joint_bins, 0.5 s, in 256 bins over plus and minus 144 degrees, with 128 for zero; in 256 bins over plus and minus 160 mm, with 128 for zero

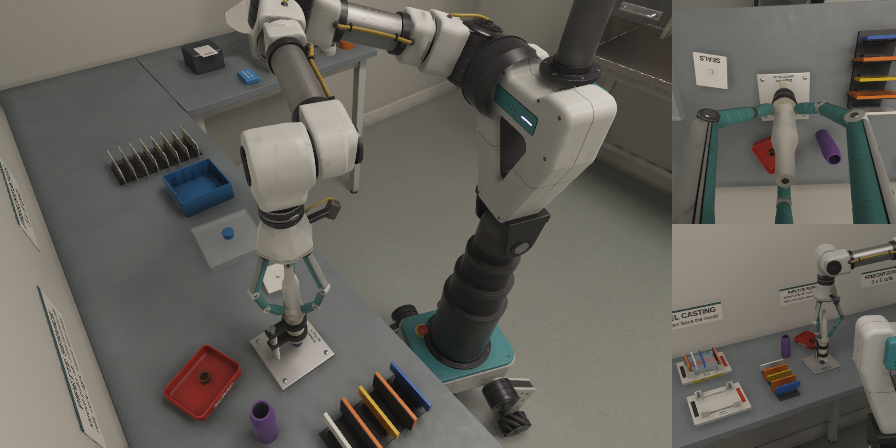R joints 111 11 -98 107 104 -80 15, 491 114 147, 0 0 -100, 19 98 0, 32, tips 0 -22 200, 19 11 200, -19 11 200. Torso joints 297. Camera 529 512 732, -19 -68 -71, -96 26 1

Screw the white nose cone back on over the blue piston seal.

128 128 128 128 128 128 125 15 128 141 124 113 119 122 143 120 122 127
